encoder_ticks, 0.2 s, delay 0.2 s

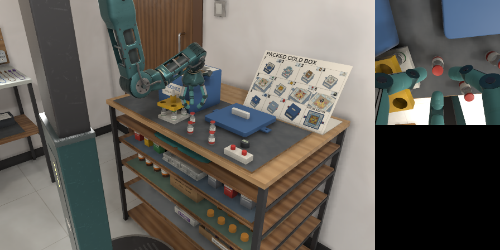R joints -4 2 109 33 -88 127, 414 86 963, 0 0 -100, -45 -89 0, 37, tips 0 -26 152, 23 13 152, -23 13 152. Torso joints 839. Base. Camera -265 -881 1438, 50 75 -44, 83 -56 0
1999,2067,3290,2428,1052,3491,37,0,-26,152,23,13,152,-23,13,152,839,0,0,2048

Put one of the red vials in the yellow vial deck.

1999,2058,3249,2430,1093,3464,31,0,-25,152,21,12,152,-22,13,152,839,0,0,2048
